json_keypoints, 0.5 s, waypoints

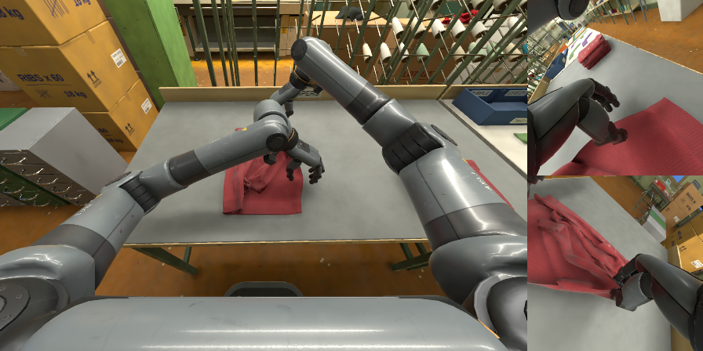R 661 -65 86, 0 -12 -99, -2 99 -12, 0, tips 16 46 120, 24 58 124, 6 58 124, -13 53 121. L 446 -119 43, -2 -1 -100, 6 100 -1, 46, tips 16 -16 124, 26 -77 125, 6 -78 125, -15 -78 121. Base. Head 0 53. Camera 124 0 482, 60 0 -80, 0 -100 0
{"right": {"points": [660.3, -50.9, 205.6, 660.7, -75.3, 87.7, 660.4, -55.5, 85.3], "thumb": [16.3, 45.8, 120.0], "index": [24.5, 57.8, 124.1], "middle": [5.6, 58.2, 123.8], "ring": [-13.1, 53.1, 121.4]}, "left": {"points": [448.3, -118.1, 163.2, 448.2, -86.3, 42.9, 444.4, -151.8, 43.5], "thumb": [16.4, -15.6, 123.6], "index": [26.3, -77.3, 124.9], "middle": [5.6, -78.0, 124.7], "ring": [-15.4, -78.1, 121.0]}, "base": [0.0, 0.0, 0.000], "head": [-0.001, 0.925]}

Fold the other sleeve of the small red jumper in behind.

{"right": {"points": [660.3, -50.9, 205.7, 660.7, -75.3, 87.8, 660.4, -55.4, 85.4], "thumb": [21.4, 71.6, 105.4], "index": [22.5, 37.2, 114.7], "middle": [5.6, 47.4, 118.8], "ring": [-13.2, 53.8, 121.4]}, "left": {"points": [483.1, -130.2, 164.7, 482.1, -97.2, 44.8, 482.4, -162.8, 44.7], "thumb": [16.7, -16.1, 123.5], "index": [26.4, -77.9, 124.9], "middle": [5.6, -78.1, 124.6], "ring": [-15.8, -78.2, 121.0]}}
